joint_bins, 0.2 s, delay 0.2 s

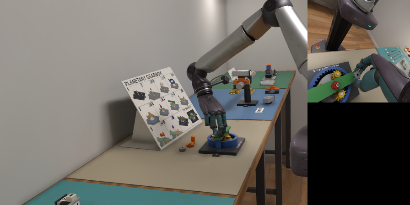R joints 42 49 37 86 -8 85 -145, 451 -91 75, 0 0 -100, -78 63 0, 18, tips 15 30 124, 24 63 125, 6 62 125, -10 40 65, -21 39 59. Torso joints 683. Camera -90 1127 467, 54 -82 -20, -84 -53 -8

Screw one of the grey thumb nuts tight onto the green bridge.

145 113 120 151 168 87 165 6 128 128 127 128 128 128 128 128 128 128 128 127 128 128 127 128
